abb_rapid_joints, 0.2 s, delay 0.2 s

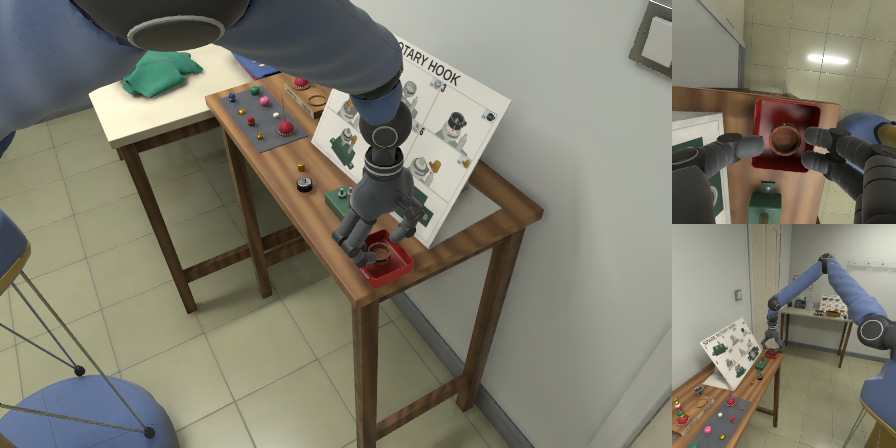R joints 21 124 -54 119 -51 16 -37, 332 -781 40, -1 1 -100, -76 65 2, 43, tips 0 -34 158, 15 32 160, -15 32 160. Torso joints 616. Base. Camera -296 -925 738, 67 24 -70, 30 -95 -4
MoveAbsJ [20.9,124.2,-53.7,118.7,-51.3,15.5,-37.2], vmax, fine, tool0;
g_MoveTo 43.3;
Set_thumb [0.0,-33.9,158.0];
Set_index [15.2,32.0,160.1];
Set_middle [-15.2,31.7,160.1];
Set_torso [616.2];
Set_base [0.0,0.0,0.0];

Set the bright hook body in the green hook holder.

MoveAbsJ [20.2,127.4,-45.6,119.7,-55.8,20.9,-34.5], vmax, fine, tool0;
g_MoveTo 43.4;
Set_thumb [0.0,-34.0,158.1];
Set_index [15.2,32.1,160.0];
Set_middle [-15.2,31.8,160.0];
